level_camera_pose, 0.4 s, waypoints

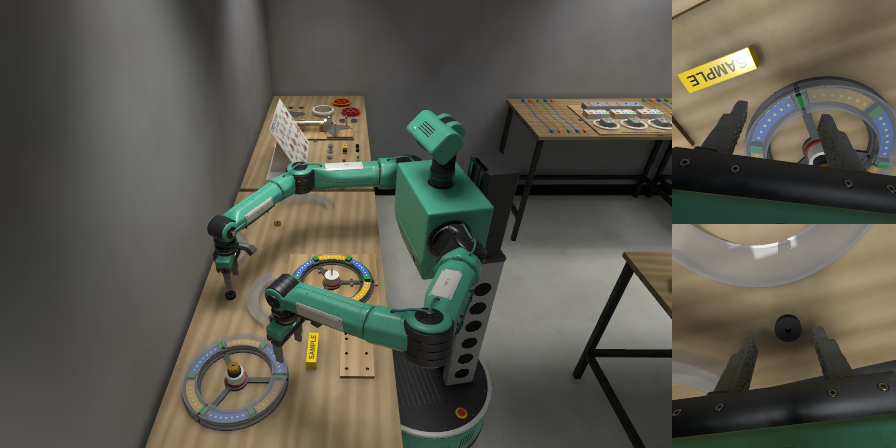R -359 1021 1123, 1 100 0, -12 0 -99, 57. L -136 976 795, 0 100 0, -53 0 -85, 73. Base. Camera 1104, 0 58 82, 100 1 0
R410755531501600500488500401057 L466744449500600500447500415073 B500500500

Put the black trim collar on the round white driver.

R406762530500600500490500400057
